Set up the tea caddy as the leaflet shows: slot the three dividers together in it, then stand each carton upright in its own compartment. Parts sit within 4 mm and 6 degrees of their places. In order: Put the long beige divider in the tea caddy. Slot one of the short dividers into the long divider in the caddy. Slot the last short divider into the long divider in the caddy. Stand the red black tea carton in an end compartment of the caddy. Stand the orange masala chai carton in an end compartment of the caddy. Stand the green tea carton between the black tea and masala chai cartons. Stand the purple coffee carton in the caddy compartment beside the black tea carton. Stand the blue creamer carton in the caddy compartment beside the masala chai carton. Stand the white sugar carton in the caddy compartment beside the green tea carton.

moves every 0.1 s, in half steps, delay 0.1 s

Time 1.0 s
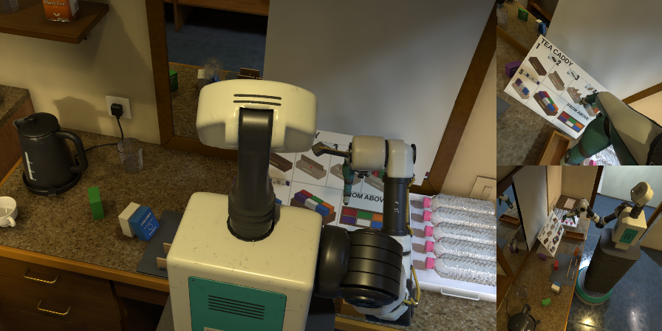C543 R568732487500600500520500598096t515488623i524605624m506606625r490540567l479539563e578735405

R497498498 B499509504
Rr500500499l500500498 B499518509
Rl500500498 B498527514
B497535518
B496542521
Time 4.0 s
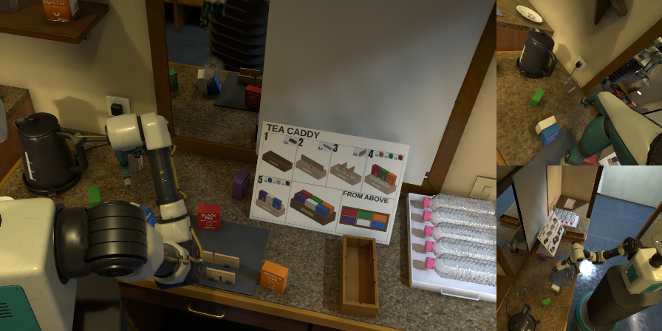C543 R429732498500600500486500599096t515488623i524605624m506606625r490540566l478539560e467735425

hold
R497498498
R495498497501500503500
R493500496503500506500
R493500496505500507500
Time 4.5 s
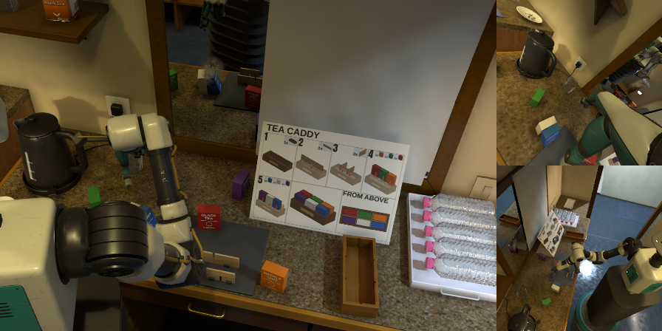C543 R429733498498600501486499599096t515488623i524605624m506606625r490540566l478539560e468736424

R493502496504500509500
R491502495505498512500
R490502494505498515500
R486502492507498516500
R484502488507500520500
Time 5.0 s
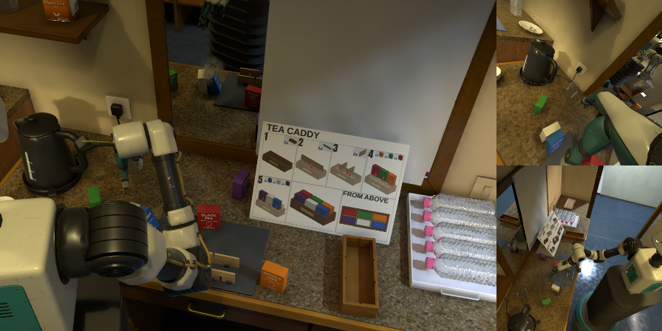C543 R426734498487599505485493599096t515488623i524605624m506606625r490540566l478539560e472736420

R483500486507500525500
R481498485506500526500
R480496482504498530500
R478492478504500534500
R478488474502500538500
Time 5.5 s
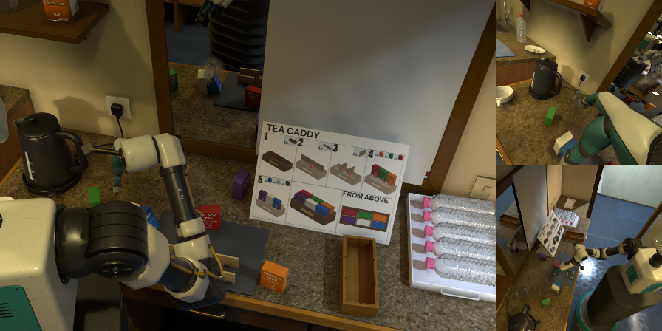C543 R421733494463593510487485598096t515488623i524605624m506606625r490540566l478539560e481737412

R477484468500500541500
R479478465498502545500
R480472463496502548500
R482466462492504551500
R488462461489504556500
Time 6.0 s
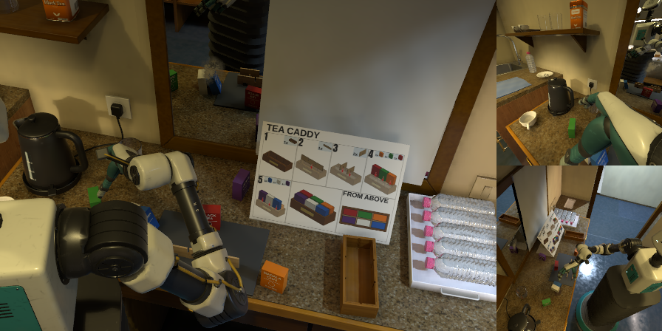C543 R415727485431572508496484599096t515488623i524605624m506606625r490540566l478539560e492734402

R492456461485506558500
R499450465482508561500
R504444468478510563500
R513442473474512566500
R524442479470514566500
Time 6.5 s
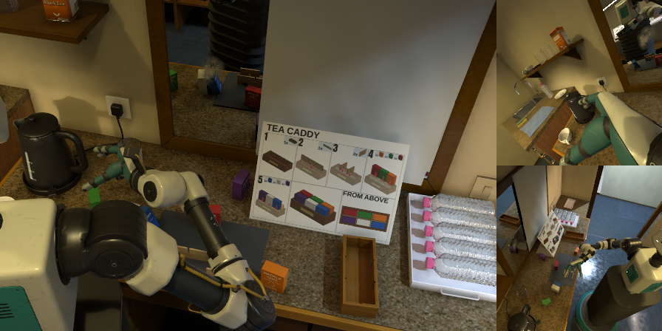C543 R415713477404527507508502600096t515488623i524605624m506606625r490540566l478539560e505727391

R533442487465516570500
R541442496459520576500
R550442505447522585500
R553446512438520593500
R549454514432516595500
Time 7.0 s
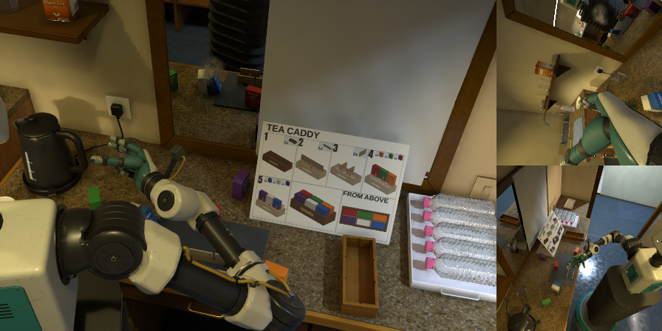C543 R427696476409466525507548587096t515488623i524605624m506606625r490540566l478539560e517715383

R540464514430512594500
R533472512432506590500
R528482511435504590500
R525490512436502588500
R523494513436502588500
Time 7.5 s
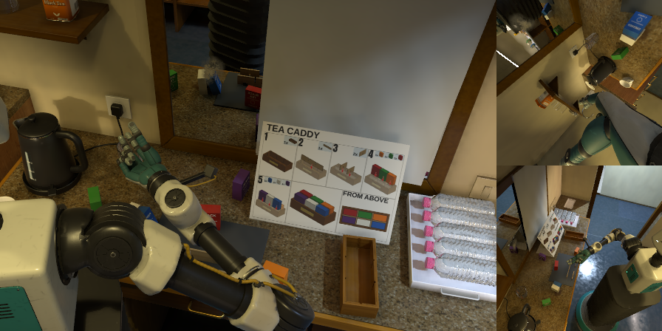C543 R440689481455436562457576548096t515488623i524605624m506606625r490540566l478539560e518712378

R528500516438504589500
R538506522440512593500
R553514528444522595500
R571520533447534601500
R582532533452544601500
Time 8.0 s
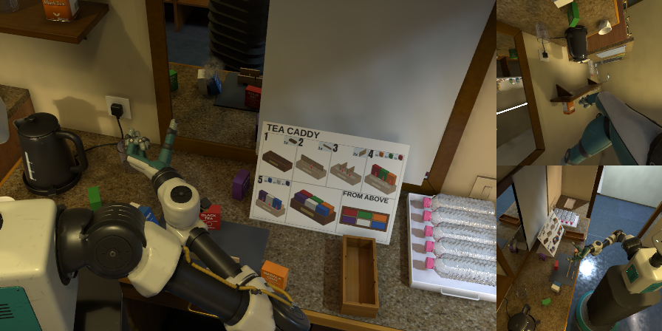C543 R455693487513463592411536527096t515488623i524605624m506606625r490540566l478539560e515716375

R588542527456550597500e451556486
R582556517461550588500e444550484
R571552508467550582500
R558570499467548578500
R544574491468546576500
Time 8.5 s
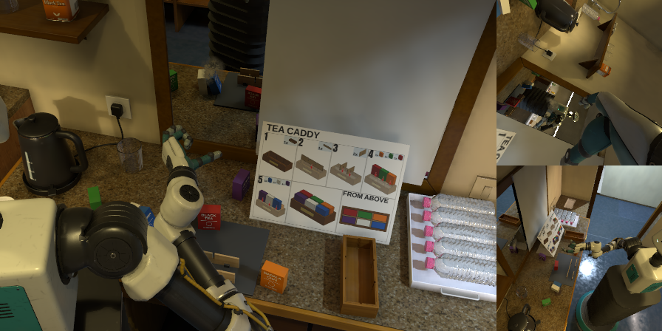C543 R477710490557524579423480561096t515488623i524605624m506606625r490540566l478539560e501729373

R532574484470544573500
R519574479470542568500
R507572476471540564500
R496568475474536559500
R487568474473534556500
